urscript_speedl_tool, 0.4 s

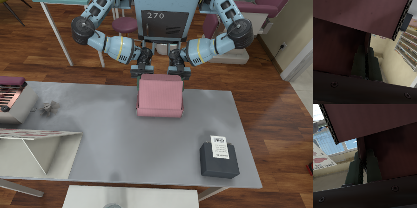R -52 565 516, -5 10 -99, 100 -5 -6, 8. L 138 565 514, 3 10 -99, 100 6 3, 2. Base. Camera 693, 3 80 60, 100 -4 0

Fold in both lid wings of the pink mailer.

speedl(in_tool([0.002, -0.001, -0.008, 0.00, -0.05, 0.00]), a=5) # right
rq_move(210) # right
speedl(in_tool([0.005, 0.001, -0.002, 0.00, -0.04, -0.02]), a=5) # left
rq_move(254) # left
set_base([0.000, 0.000, 0.000])
